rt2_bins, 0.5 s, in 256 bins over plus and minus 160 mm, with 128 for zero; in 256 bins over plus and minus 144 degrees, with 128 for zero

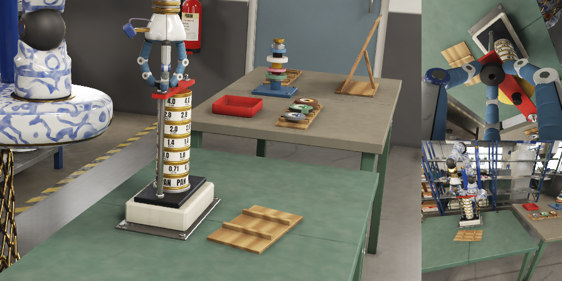R 372 -242 1078, -1 1 -100, -10 99 1, 30, tips 0 -23 147, 22 12 146, -18 12 147. Base. Camera 427 -1748 1384, 3 96 -28, 100 -2 4

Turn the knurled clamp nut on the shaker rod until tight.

0 128 128 127 128 128 73 231 128 134 125 121 125 125 134 124 125 128 128 128
